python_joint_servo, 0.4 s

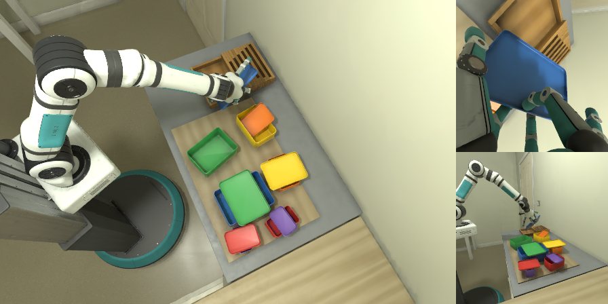R joints 22 28 104 54 29 -44, 690 -151 194, 56 20 -80, 78 -43 45, 151, tips 0 -110 136, -12 4 126, 67 92 133, -18 20 147, -26 -8 148. Torso joints 733. Base. Camera 227 -546 1104, 26 23 -94, 71 -71 2
arm.servo_j([0.391, 0.496, 1.818, 0.946, 0.511, -0.770])
arm.gripper.move(0.151)
arm.move_thumb(0.000, -0.110, 0.136)
arm.move_index(-0.012, 0.004, 0.126)
arm.move_middle(0.067, 0.092, 0.133)
arm.move_ring(-0.018, 0.020, 0.147)
arm.move_little(-0.026, -0.008, 0.148)
torso.move(0.733)
base.move(0.000, 0.000, 0.000)

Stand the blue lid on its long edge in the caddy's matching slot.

arm.servo_j([0.214, 0.632, 1.492, 0.361, 0.486, -0.735])
arm.gripper.move(0.147)
arm.move_index(-0.018, 0.006, 0.119)
arm.move_middle(0.066, 0.091, 0.133)
arm.move_ring(-0.010, 0.017, 0.145)
arm.move_little(-0.018, -0.009, 0.144)
